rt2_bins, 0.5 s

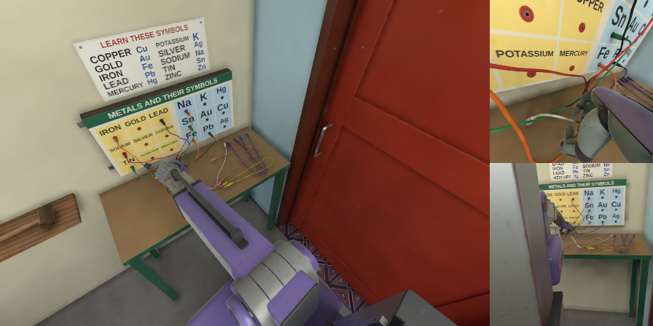R 723 -84 44, 35 20 -91, 47 -88 -2, 6, tips 17 30 104, 18 66 105, 6 36 86, -8 32 78, -18 32 70. Base. Camera 13 116 855, 48 -46 -74, -69 -72 0

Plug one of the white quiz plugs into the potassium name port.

0 128 128 128 128 128 128 255 128 130 128 129 124 127 128 128 128 128 128 128 128 128 128 128 128 128
